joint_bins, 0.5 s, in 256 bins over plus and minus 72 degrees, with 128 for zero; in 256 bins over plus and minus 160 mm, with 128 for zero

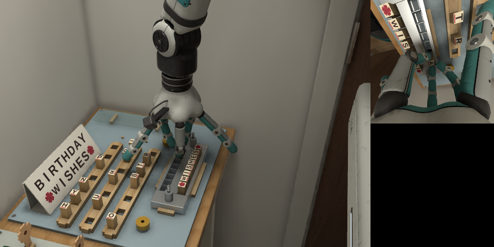R joints 29 44 113 0 23 37, 470 -231 47, 0 0 -100, 40 -92 0, 21, tips 0 -18 147, 108 -35 134, 10 14 146, -11 15 146, -110 -36 131. Torso joints 769. Base. Camera 234 445 597, 25 -78 -57, -95 -31 0

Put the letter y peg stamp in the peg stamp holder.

122 120 129 128 135 134 34 128 128 128 130 127 126 128 128 128 128 128 128 127 128 128 128 128 128 128
